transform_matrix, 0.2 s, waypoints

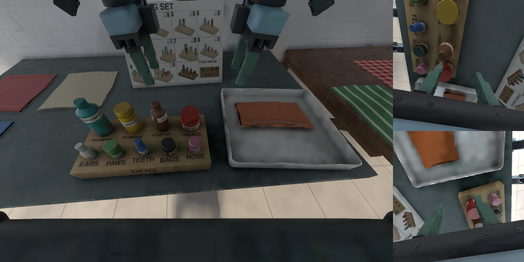R 523 -102 211, -1 10 -99, -100 1 1, 60. L 523 108 211, 0 -10 -100, 100 1 0, 60. Base. Head 0 54. Camera 221 -1 385, 58 0 -81, 0 -100 0
right matrix: -0.006 -1.000 -0.006 0.523 -0.995 0.005 0.102 -0.102 -0.102 0.006 -0.995 0.211; gripper: 0.060
left matrix: -0.013 1.000 0.000 0.523 0.995 0.013 -0.097 0.108 -0.097 -0.001 -0.995 0.211; gripper: 0.060
base: 0.000 0.000 0.000
head: 0.000 0.951

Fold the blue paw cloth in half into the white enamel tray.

right matrix: -0.006 -1.000 -0.006 0.523 -0.995 0.005 0.101 -0.102 -0.101 0.006 -0.995 0.211
left matrix: -0.013 1.000 0.000 0.522 0.995 0.012 -0.098 0.109 -0.098 -0.001 -0.995 0.211
base: -0.001 0.033 0.005
